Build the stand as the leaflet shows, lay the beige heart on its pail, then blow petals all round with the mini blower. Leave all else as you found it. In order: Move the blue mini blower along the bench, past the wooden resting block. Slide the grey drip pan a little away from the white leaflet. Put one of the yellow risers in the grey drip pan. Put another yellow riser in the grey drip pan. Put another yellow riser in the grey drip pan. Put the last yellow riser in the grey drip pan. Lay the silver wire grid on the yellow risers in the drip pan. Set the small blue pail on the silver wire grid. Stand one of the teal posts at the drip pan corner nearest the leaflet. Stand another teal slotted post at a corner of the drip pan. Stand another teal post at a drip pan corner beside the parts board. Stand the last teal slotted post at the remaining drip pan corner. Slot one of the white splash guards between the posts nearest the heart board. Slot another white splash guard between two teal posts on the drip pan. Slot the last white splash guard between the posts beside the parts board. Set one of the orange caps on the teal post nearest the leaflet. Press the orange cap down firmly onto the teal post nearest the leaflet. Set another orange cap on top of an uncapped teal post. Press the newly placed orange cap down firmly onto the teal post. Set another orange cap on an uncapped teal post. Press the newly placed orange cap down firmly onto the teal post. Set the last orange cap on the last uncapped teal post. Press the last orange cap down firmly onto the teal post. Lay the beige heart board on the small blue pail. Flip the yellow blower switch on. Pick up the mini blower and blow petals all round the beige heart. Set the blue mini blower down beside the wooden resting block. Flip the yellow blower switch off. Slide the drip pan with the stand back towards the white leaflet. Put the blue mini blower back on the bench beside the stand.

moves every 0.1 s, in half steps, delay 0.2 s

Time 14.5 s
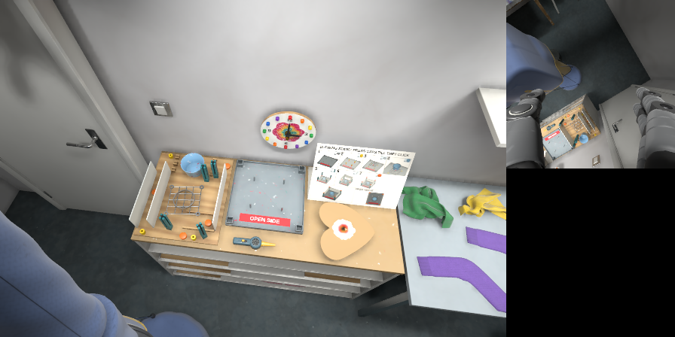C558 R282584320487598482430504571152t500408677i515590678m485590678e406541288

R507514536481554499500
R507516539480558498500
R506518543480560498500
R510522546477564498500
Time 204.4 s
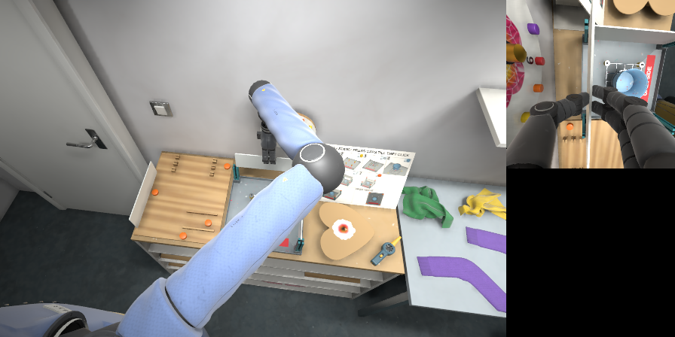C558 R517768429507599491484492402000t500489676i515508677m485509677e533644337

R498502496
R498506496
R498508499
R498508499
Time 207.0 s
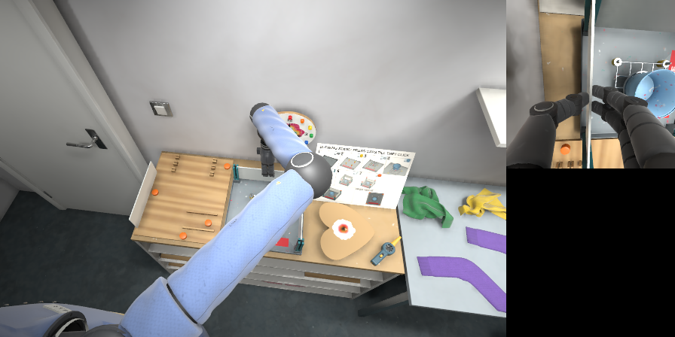C558 R517795429508599491484492402000t500488676i515509678m485510677e530660342

Rt500497500i500504500m500504500
Rt500495500i500506500m500505500
Rt500497500
Rm500503500
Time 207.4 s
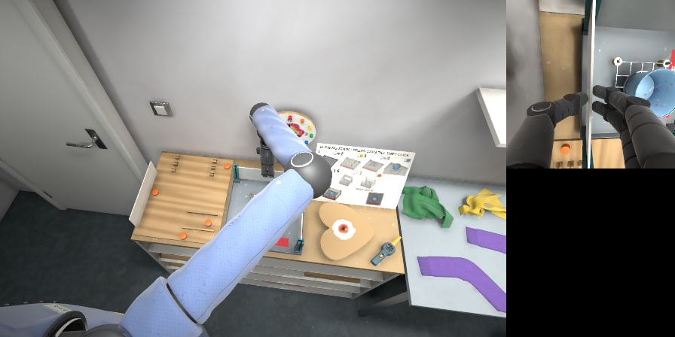C558 R517795429508599491484492402007t500484676i515513678m485514678e530660342

Ri500502500
hold
hold
R497472498e494486505
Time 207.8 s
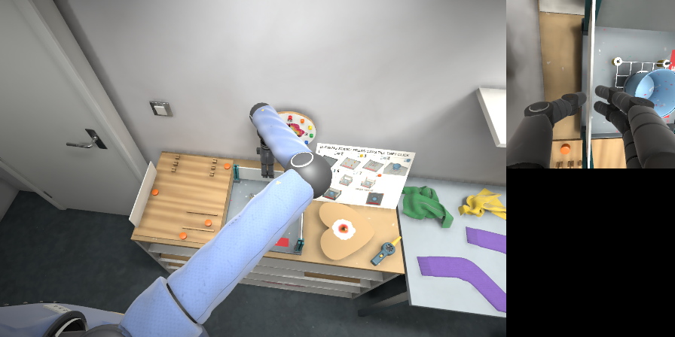C558 R517795429508599491484492402013t500481676i515517678m485517678e530660342

R491450496500498500500t500499500i500501500m500501500
R455450491500486500500
R417464486500474500500
R388476486500468500500
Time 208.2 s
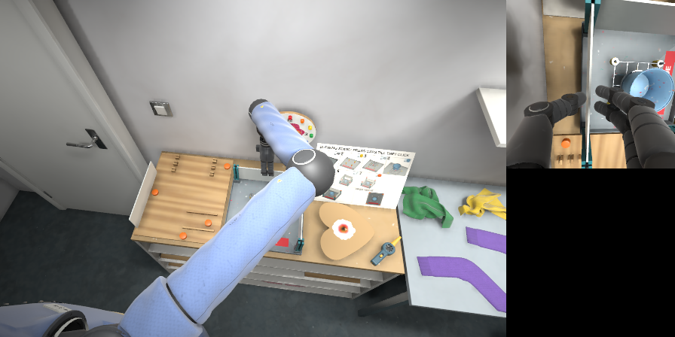C558 R515789429508599491486493401014t500481676i515518678m485518678e531656341

R375486484500464500500
R372490482499462502500e466490532
R370490480499460502500e457484538
R370490480499460502500
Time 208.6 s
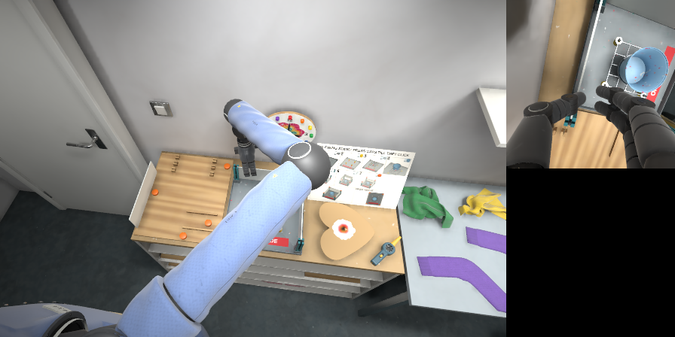C558 R491785425511599494511493401015t500481676i515518678m485518678e528651343

R373490480499460502500
R372488482500462500500
R370488480500462500500
R372490482499462502500e438494544
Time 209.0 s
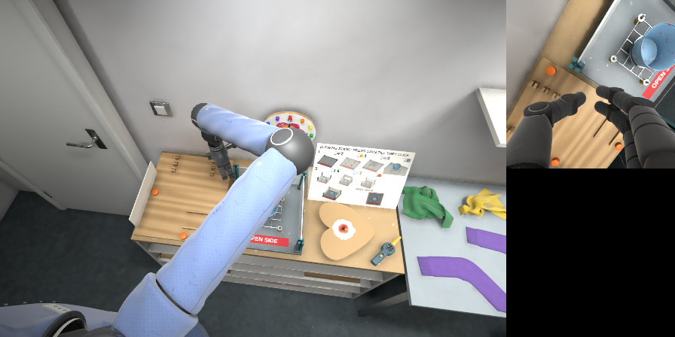C558 R463783421512599497541493409015t500481676i515518678m485518678e518648351

R372490482499462502500e433488544
R374490481499460502500
R374490481499460502500
R373490480501462503500
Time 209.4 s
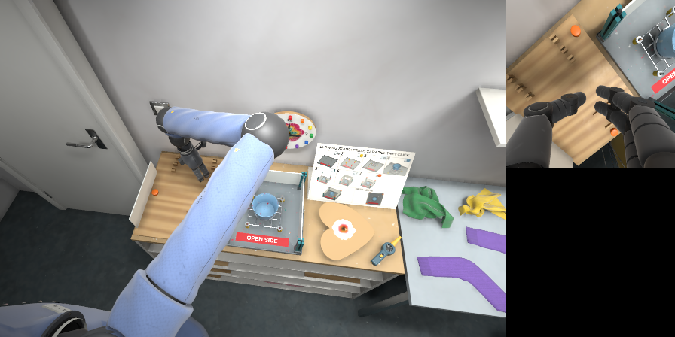C558 R435781417512599501566493425015t500481676i515518678m485518678e504645361

R373490480501462503500e421492537
R374490481500462500500e413492537
R372488482500462500500e410496535
R372490482499462502500e410502532
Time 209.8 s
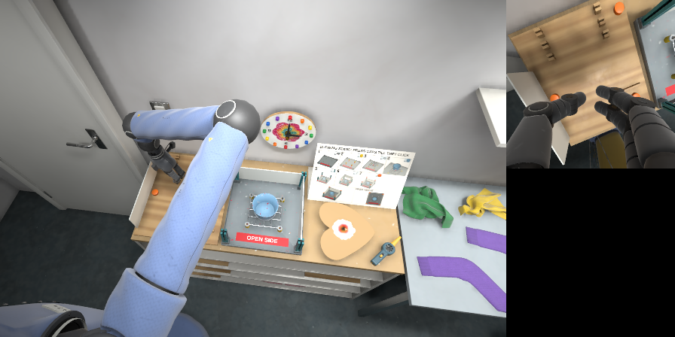C558 R407780413511599504585493448015t500481676i515518678m485518678e486643370

R373490483501462503500e410498528
R383496482501464503500
R399504484502468501500
R442520489500482500500
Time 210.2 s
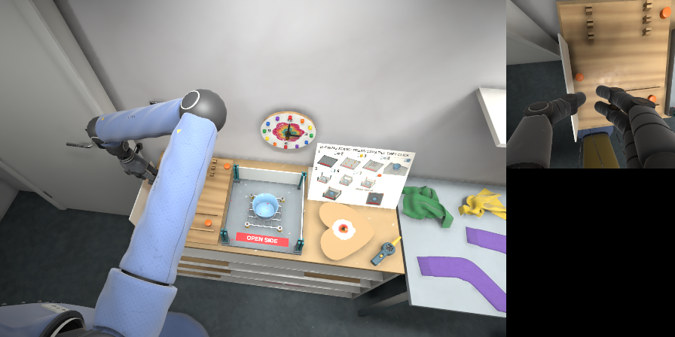C558 R383778410509599506596493472015t500481676i515518678m485518678e465641377

R479532495
R498522499
hold
R499498497
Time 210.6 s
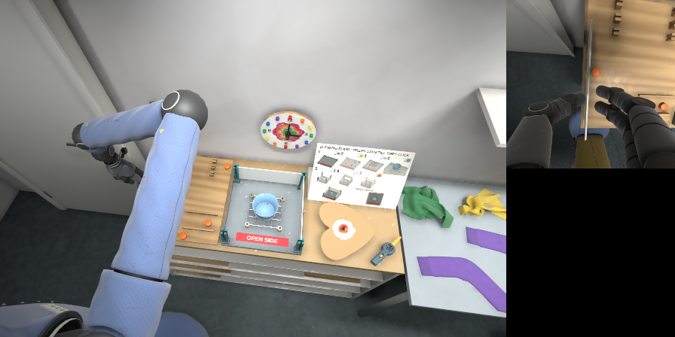C558 R369783408508599507599493487015t500481676i515518678m485518678e453645380

hold
hold
hold
hold
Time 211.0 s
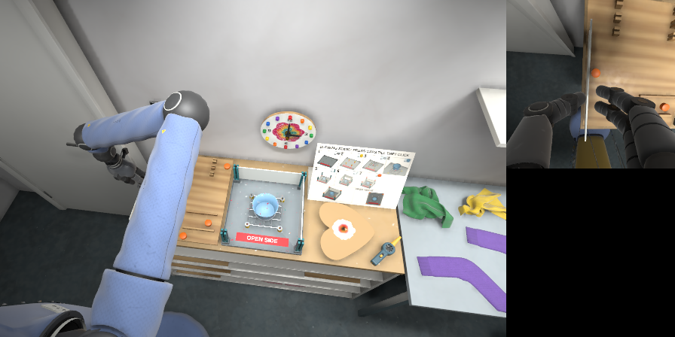C558 R369784408508599508599494486015t500481676i515518678m485518678e453645380

hold
hold
hold
R498498499
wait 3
R497514501
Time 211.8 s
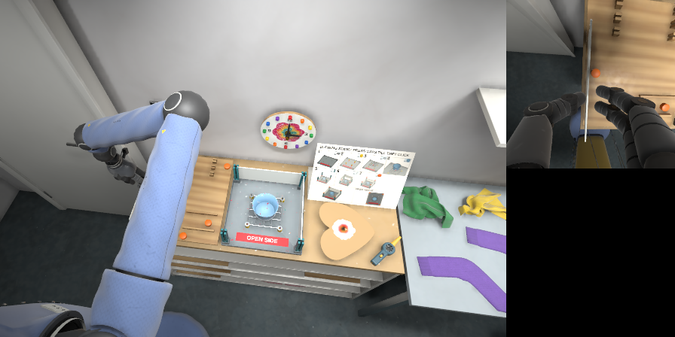C558 R369784408507599508599494486015t500481676i515518678m485518678e454645380

R498530503
R498540503502498501500
R497542505
R497542501
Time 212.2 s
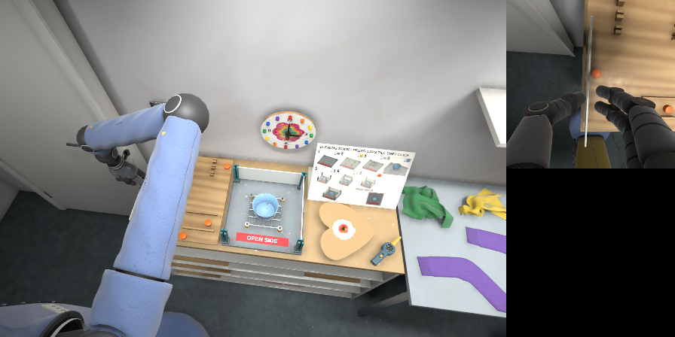C558 R369788409507599507599494486015t500481676i515518678m485518678e453648380

R497540498t500503500i500496500m500497500
R497536498m500496500
R498530499t500504500i500496500
R498516499t500504500i500496500m500496500
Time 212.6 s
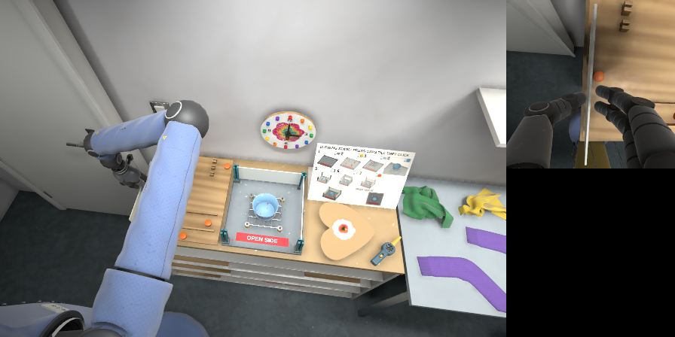C558 R369798409507599508599494487012t500482676i515517678m485517678e452655381

Ri500496500m500496500
R498498496500500500500t500504500i500495500m500496500
Ri500495500m500496500
Rt500499500i500501500m500496500
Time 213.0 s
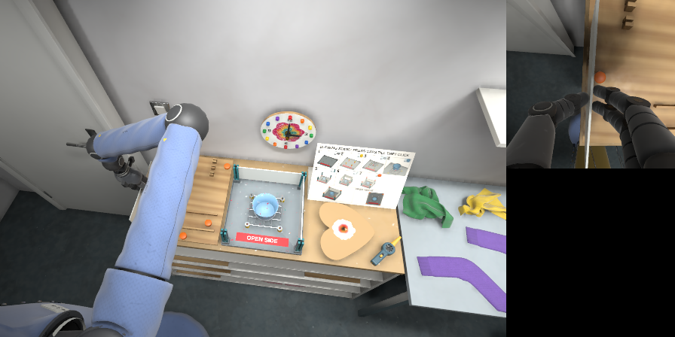C558 R369801410507599508599494487003t500486676i515512678m485512678e451658381

Rt500504498i500496498m500497499
Rt500515493i500488495m500490495
Rt500525487i500481491m500483491
R498492499t500527485i500480490m500481490
R498472499t500526486i500480490
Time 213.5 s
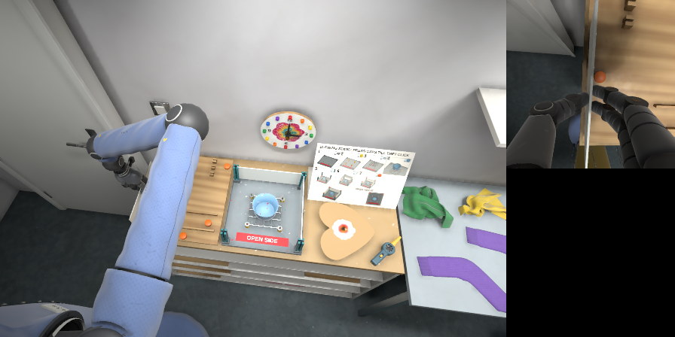C558 R369802409507599508599494487000t500488676i515510678m485509678e451658381

R502450497e512464496
R519432494e527452492
R542424492m500481490e549446485
R574438488e576454478
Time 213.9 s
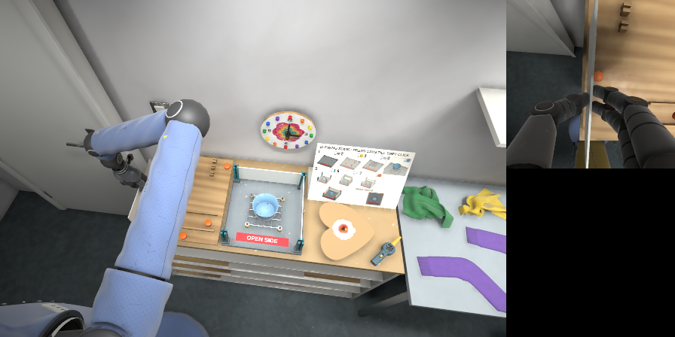C558 R370794409507599508599494487000t500489675i515509677m485509677e453654381

R600458482e597464470
R616468481
R621470480
R621472480
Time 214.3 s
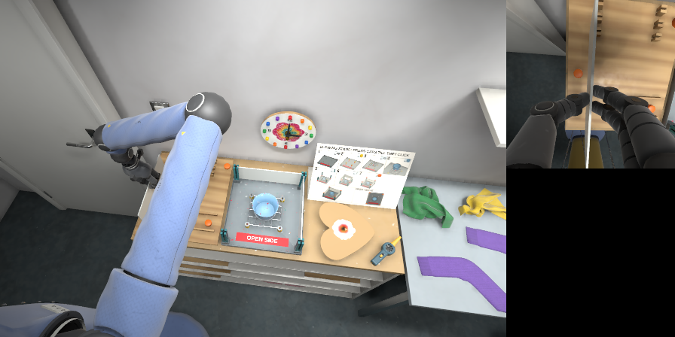C558 R384783407507599509599495487000t500489675i515509677m485509677e469643376

R617474479e605476446
R617474479e602476441
R619472480e604480434
R621472480e601484429
